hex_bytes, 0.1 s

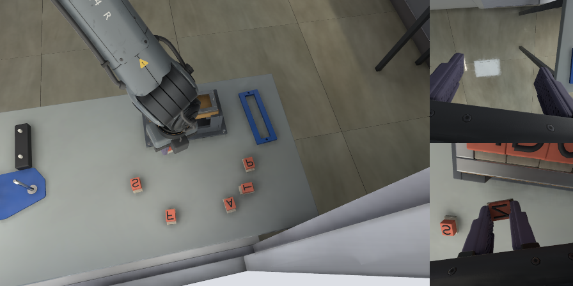R -72 652 269, -13 99 5, 87 9 49, 25. L 508 406 323, -7 99 -16, -100 -6 4, 94. Base. Camera 1536, 5 92 39, 100 -5 0

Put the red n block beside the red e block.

7F37F27BB87175A78FFFF800800800800800800000800800800
